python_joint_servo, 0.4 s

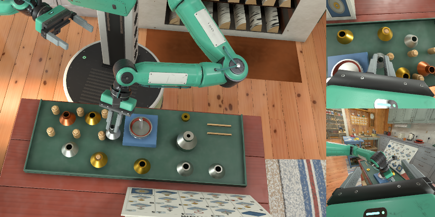R joints 77 45 -75 144 25 -32 -132, 409 38 317, 35 93 -7, 91 -32 25, 110. L joints 60 49 -67 125 -137 84 62, 578 191 85, 57 -7 -82, -11 -99 0, 18. Torso joints 565. Base. Camera 1094 403 1233, -48 -5 -88, -22 97 7
right.servo_j([1.351, 0.786, -1.312, 2.512, 0.443, -0.554, -2.311])
right.gripper.move(0.110)
left.servo_j([1.055, 0.862, -1.169, 2.173, -2.389, 1.460, 1.089])
left.gripper.move(0.018)
torso.move(0.565)
base.move(0.000, 0.000, 0.000)

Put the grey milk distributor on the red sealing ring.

right.servo_j([1.352, 0.785, -1.312, 2.513, 0.444, -0.556, -2.311])
left.servo_j([1.175, 0.945, -1.070, 2.238, -2.188, 1.545, 1.042])
left.gripper.move(0.000)
